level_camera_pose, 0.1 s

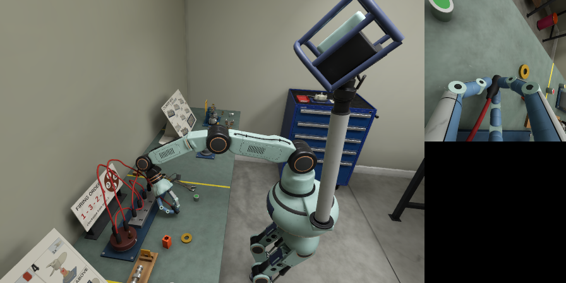R -154 812 783, 53 76 -39, -19 -34 -92, 14, tips 0 -15 146, 12 6 145, -13 9 146. Base. Camera 857, 1 50 87, 100 -2 0
R461703446553576461481466408014t500500500i500500500m500500500 B500500500

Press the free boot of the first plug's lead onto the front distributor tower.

R458697442543585469489471405000t500511495i490495494m513490492
